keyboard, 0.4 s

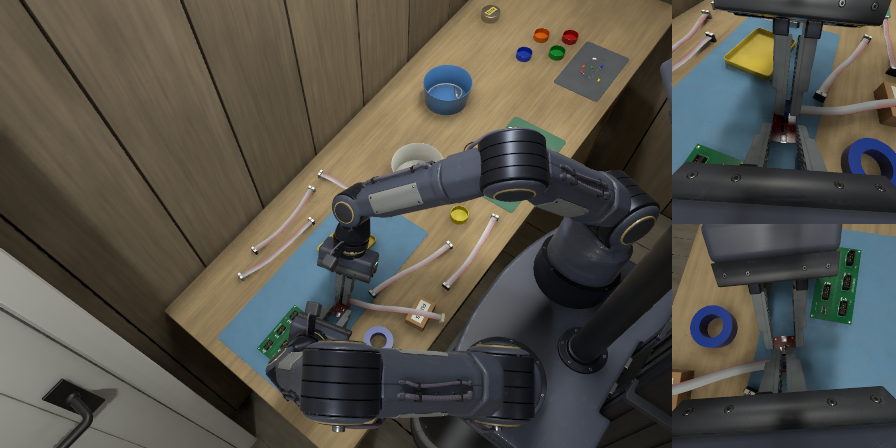R -85 1065 439, -18 88 -44, -92 0 39, 5. L -97 1090 412, 31 63 71, 92 0 -39, 29. Base. Camera 1108, -8 86 50, 100 9 0

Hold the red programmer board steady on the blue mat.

R> a1 f4 x5 L> x29
